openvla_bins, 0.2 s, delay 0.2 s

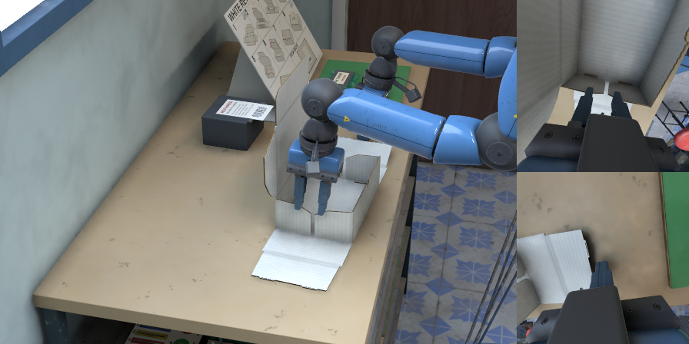R 243 -86 1977, -18 87 46, 34 -38 86, 0. L 100 60 1631, -6 84 54, 94 22 -25, 35. Base. Camera 976, -2 -86 -52

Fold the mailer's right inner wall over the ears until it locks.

126 134 125 122 126 131 0 128 128 128 128 128 128 99 128 128 128
